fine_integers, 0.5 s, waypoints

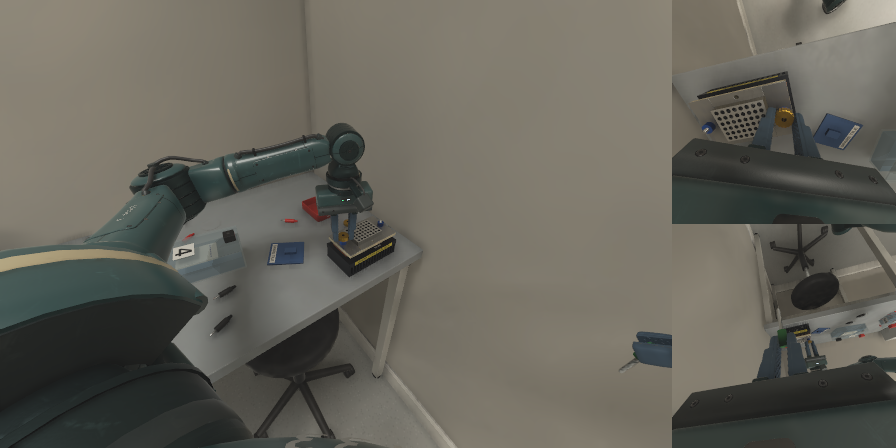R 409 -147 190, 21 67 -71, -95 32 2, 10. L 473 298 94, 1 -1 -100, -71 70 -1, 25. Base. Head 36 37. Camera 100 51 458, 65 47 -60, 58 -81 0
40906,-14662,19006,-14265,19966,6045,1020,47325,29850,9354,-12137,28919,-122,2460,0,0,0,6230,6432

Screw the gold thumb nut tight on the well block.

40908,-14657,19040,-14266,19961,6040,36,47288,29885,9348,2636,31236,-79,3981,-4,-23,3,6224,6434
